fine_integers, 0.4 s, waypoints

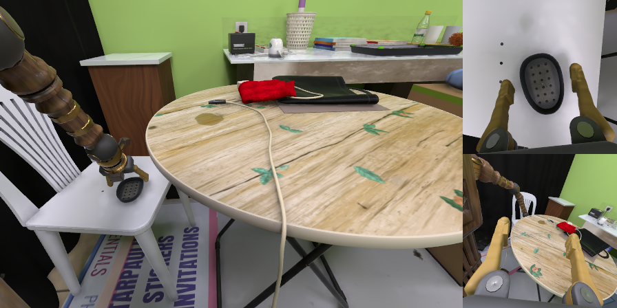R 439 -125 980, -6 100 -7, 100 6 0, 100. L 356 699 478, 29 40 -87, 80 -60 0, 100. Head 40 30. Camera 155 58 913, 65 56 -51, 64 -76 -1
43941,-12495,97963,-12102,-12903,-11365,10000,35561,69880,47799,-25281,-12673,-6713,9950,7003,5238

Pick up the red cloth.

43938,-12511,97959,-12113,-12912,-11377,10000,38275,69943,63834,-25369,-12372,-6987,9950,7019,5238
